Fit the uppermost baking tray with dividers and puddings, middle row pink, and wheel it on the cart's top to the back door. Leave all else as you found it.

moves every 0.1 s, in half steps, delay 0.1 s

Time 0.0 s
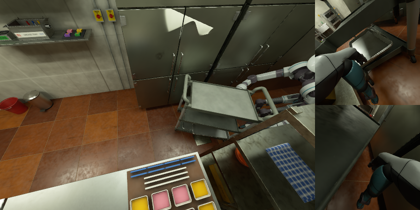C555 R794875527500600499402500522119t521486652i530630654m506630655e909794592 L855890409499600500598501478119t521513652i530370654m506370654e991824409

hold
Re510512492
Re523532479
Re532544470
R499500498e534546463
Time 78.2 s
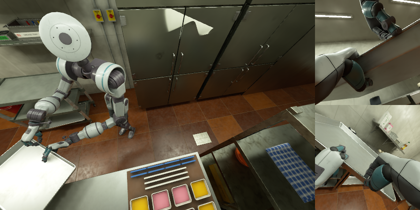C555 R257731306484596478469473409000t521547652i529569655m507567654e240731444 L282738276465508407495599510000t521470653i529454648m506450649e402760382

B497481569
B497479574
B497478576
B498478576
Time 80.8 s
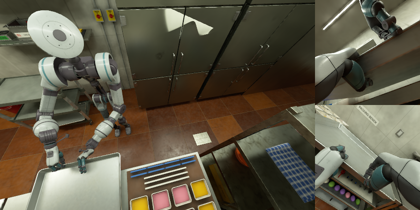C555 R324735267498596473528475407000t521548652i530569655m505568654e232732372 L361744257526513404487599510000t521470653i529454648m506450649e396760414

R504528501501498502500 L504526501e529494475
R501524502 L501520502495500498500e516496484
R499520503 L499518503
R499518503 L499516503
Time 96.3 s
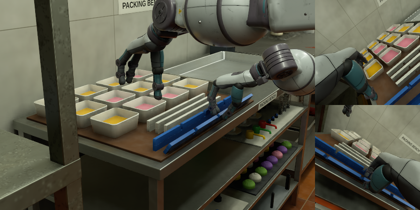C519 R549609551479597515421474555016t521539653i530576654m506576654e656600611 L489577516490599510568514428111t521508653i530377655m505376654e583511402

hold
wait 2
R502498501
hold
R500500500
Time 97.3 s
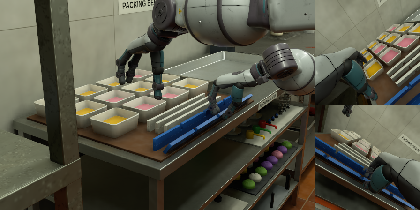C519 R550609552479597515421474555016t521539653i530576654m506576654e656599611 L490577516490599510568514428111t521508653i530377655m505376654e583511402

Rt500505500i500496500m500495500
Rt500505500i500496500
Rt500505500i500495500m500495500
Rt500500499i500495500m499500500
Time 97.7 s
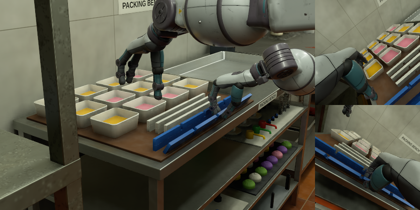C519 R550609552479597515421474555010t521543653i530573655m506573655e656599611 L490577516490599510568514428111t521508653i530377655m505376654e583511402

Rt501505498i500498499m500499499
Rt502514495i500494497m500496498
Rt502523492i499489495m501494497
Rt502522493i499487495m500493497
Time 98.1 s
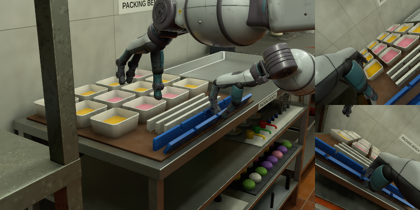C519 R549609552479597515421474555007t521544653i530572654m506572654e656599611 L490577516490599510568514428111t521508653i530377655m505376654e583511402

hold
R503488499t502519494i500486495m500492497
R505470498e484486506
R507450499t502518493m501492496e473474517
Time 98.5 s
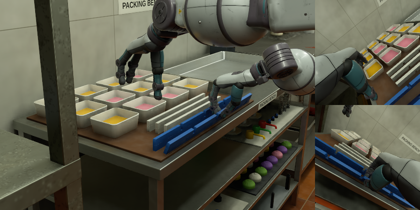C519 R550609551479597515420474555005t521547652i529572654m505572655e656599611 L490577516490599510568514428111t521508653i530377655m505376654e583511402

R508436501e465464524
R513438515498500499500e474472526
R517442531e490482528
R521456551497502497500e507490538
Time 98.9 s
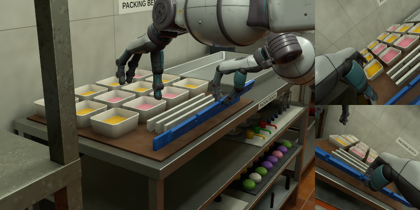C519 R552596552478597514421474555005t521547652i530572655m506572654e650593615 L489577515490599510568514428111t521508653i530377655m505376654e583511402

R523468571498502495500e521492551
R528482586498500495500e536498562
R529492598497500497500e550502570
R529498604497502497500e556500572
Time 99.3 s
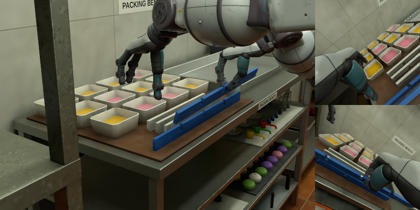C519 R557589567481597513420477556005t521547652i530572655m506572654e655592626 L490577515490599510568514428111t521508653i530377655m505376654e583511402

R529498604498502495500e559494569
R529500602498500495500e562492568
R529500602497500497500e564490567
R531502603496502494500e566490564
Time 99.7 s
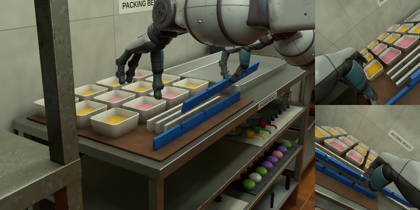C519 R563589589484598511420481557005t521547652i530572655m506572654e667591642 L489577516490599510568514428111t521508653i530377655m505376654e583511402

R531498605e565486561
R529498604497502497500e568482560
R529502602498500495500e569480556
R529496604497500497500e568476554
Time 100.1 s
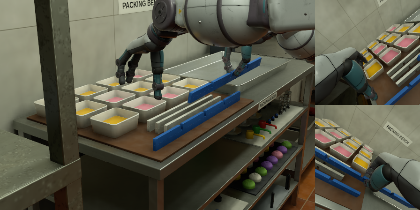C519 R570590612488599509420485558005t521547652i530572655m506572654e682588655 L490577516490599510568514428111t521508653i530377655m505376654e583511402

R531498605497502497500e570476550
R531500603497502497500e569474547
R529498602497500497500
R529500604498500495500
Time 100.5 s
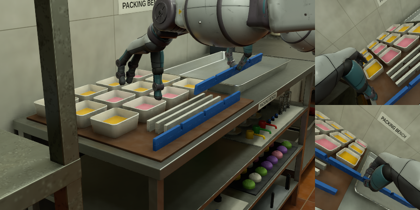C519 R576589635490599507420488558004t521547652i530572655m506572654e697583666 L490577516490599510568514428111t521508653i530377655m505376654e583511402

R529500604497502497500e560480526
R529498604497502497500e558482521
R531500603497502497500t502517494i499486494e557476525
R531498605497502497500
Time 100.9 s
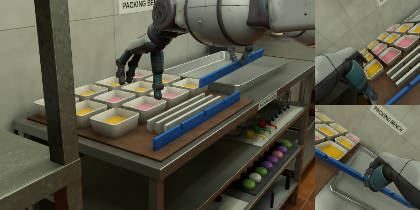C519 R583589658494600504420493559004t521547652i530572655m506572654e711578673 L490577516490599510568514428111t521508653i530377655m505376654e583511402

R531500605497500497500
R529498604497500497500
R529500602498502495500
R530504601497502497500
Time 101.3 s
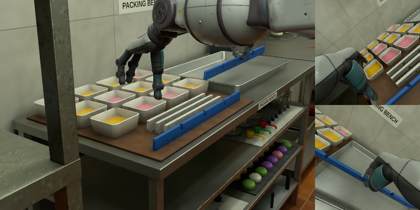C519 R589589681497600502420496559005t521547652i529572654m506572654e721571679 L490577516490599510568514428111t521508653i530377655m505376654e583511402

R530508601499500497500
R530516601499500497500
R529524598e532476512
R524522576
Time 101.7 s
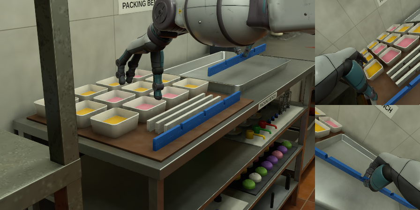C519 R596591703500600500420500560005t521547652i529572654m506572654e729565682 L490577516490599510568514428111t521508653i530377655m505376654e583511402

R513510536
hold
hold
hold
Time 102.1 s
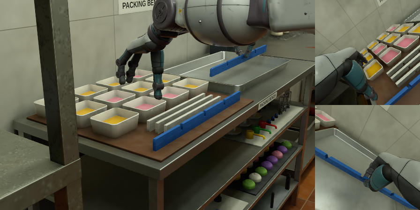C519 R599594713500600500420500560005t521547652i529572654m506572654e732563683 L490577516490599510568514428111t521508653i530377655m505376654e583511402

hold
hold
R497516492495498498500
R494532484489498495500
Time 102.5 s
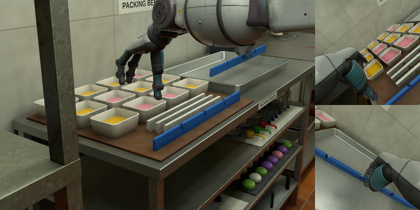C519 R599594713500600500420500560005t521547652i529572654m506572654e732563683 L490577516490599510568514428111t521508653i530377655m505376654e583511402

R495540482489498495500
R496534489493498497500
R498532495
R501528498
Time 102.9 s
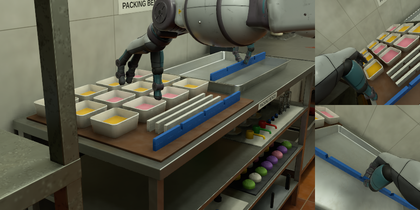C519 R598601709503600494419506559004t521547652i529572654m506572654e730566682 L489577516490599510568514428111t521508653i530377655m505376654e583511402

R503526499
R500522500
R500520500
R500516500
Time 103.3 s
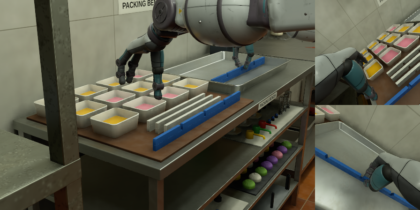C519 R598608709503600493419507558005t521547652i529572654m506572654e730568681 L490577516490599510568514428111t521508653i530377655m505376654e583511402

R500510500
hold
hold
hold
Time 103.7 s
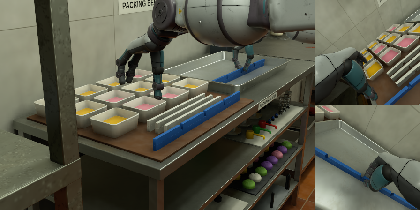C519 R598610709503600493419507558004t521547652i529572654m506572654e731568680 L490577515490599510568514428111t521508653i530377655m505376654e583511402

hold
R500500500
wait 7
Rt501512496i500489496m500494497
Rt500503499i500497499m500498499
Rt500499500i500501500m500501500
hold
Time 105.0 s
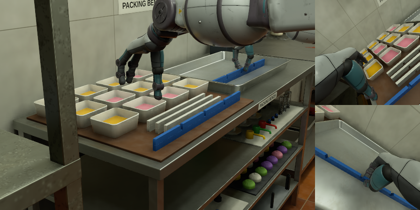C519 R598610709503600493419507558006t521545652i530572654m506572654e731568680 L490577515490599510568514428111t521508653i530377655m505376654e583511402

Ri500501500m500501500
Rt500499500i500501500m500501500
Rt500498500i500502500m500503500
hold
Rm500501500
Rt500498500
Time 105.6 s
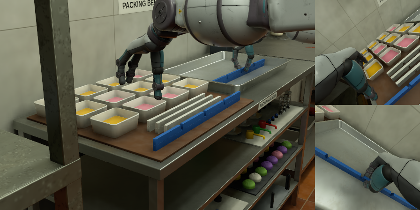C519 R598610709503600493419507558012t521543653i530575654m506576654e731568680 L490577516490599510568514428111t521508653i530377655m505376654e583511402

R500492500m500501500
R498458495t500498500i500501500m500501500
R494428484t500498501
R486430463501500503500
R478454440503500503500
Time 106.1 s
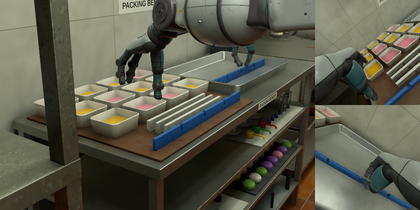C519 R597601708503600493419506558015t521541653i530576654m506576654e730566682 L490577516490599510568514428111t521508653i530377655m505376654e583511402

R470474424503500503500t501500500
R466484413503500503500
R462494403505500504500
R462498398505500504500
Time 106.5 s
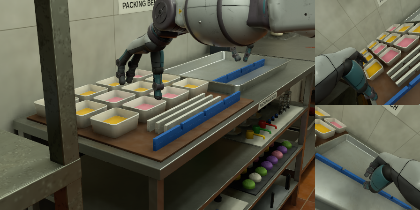C519 R592594695500600495419503558016t521540653i530576654m506576654e725569680 L490577515490599510568514428111t521508653i530377655m505376654e583511402

R460500397505500504500e455530478
R460500397505498504500e451528477
R460500397504498506500e448532473
R462502398504500506500e444534469
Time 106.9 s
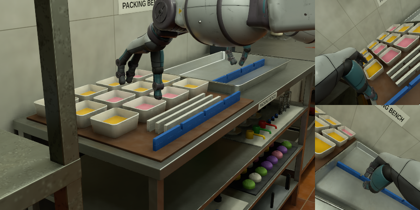C519 R584594673497600499419498559016t521540653i530576654m506576654e715576675 L490577516490599510568514428111t521508653i530377655m505376654e583511402

R462502398505500504500
R462498398505500504500
R462500398505500504500
R461500395504498506500
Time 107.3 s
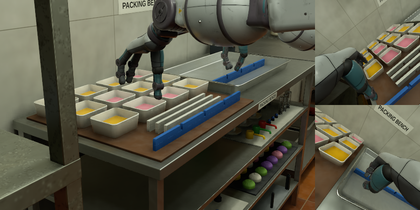C519 R574594648492600503419492558016t521540653i530576654m506576654e702583667 L490577516490599510568514428111t521508653i530377655m505376654e583511402

R460500397504498506500e434522456
R462500398505500504500e432518455
R462500398505500504500e433518449
R462502398504500506500e433520444
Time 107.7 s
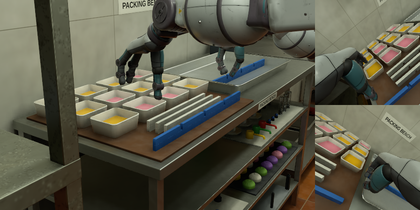C519 R566594625488599506419487557016t521540653i530576654m506576654e688589657 L490577516490599510568514428111t521508653i530377655m505376654e583511402

R460500397504500506500e433516443
R462500396505498504500e434514441
R462498398504498506500e435508439
R462504398504500506500e438510436
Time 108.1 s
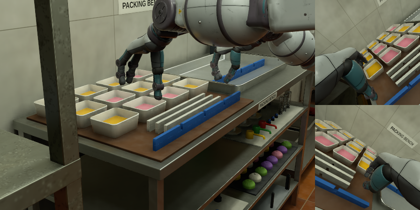C519 R557594603485598510420482557016t521540653i530576654m506576654e673592645 L489577516490599510568514428111t521508653i530377655m505376654e583511402

R462500398504500506500e438506432
R462502398505500504500e441502431
R461508400505500504500e445500430
R463514401503498503500e450500430
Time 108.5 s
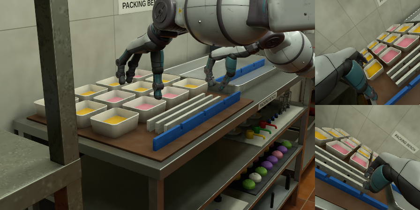C519 R549594581481597513420477556016t521540653i530576654m506577654e659593630 L490577516490599510568514428111t521508653i530377655m505376654e583511402

R464524403501498503500e459502430
R467530416501500503500e460492447
R480520450e473490477
hold
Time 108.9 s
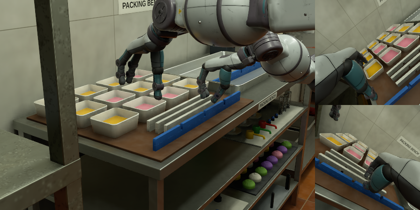C519 R541599560479597515421475555016t521540653i530576654m506576654e649593615 L490577515490599510568514428111t521508653i530377655m505376654e583511402

hold
hold
hold
hold
